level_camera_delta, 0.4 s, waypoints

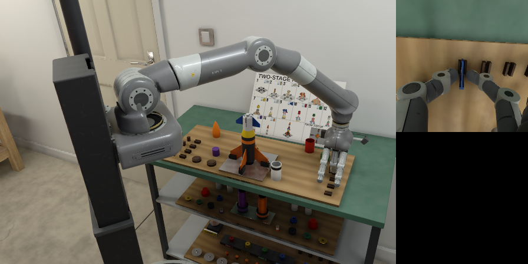R 466 863 1147, 0 100 0, -49 0 -87, 12, tips 0 -19 176, 30 124 157, 0 17 178, -30 125 157. Base. Camera 912, -4 50 87, 100 9 0

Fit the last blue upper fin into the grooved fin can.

R500504500500500500488t500508500i500499500m500492500r500499501 B500500500
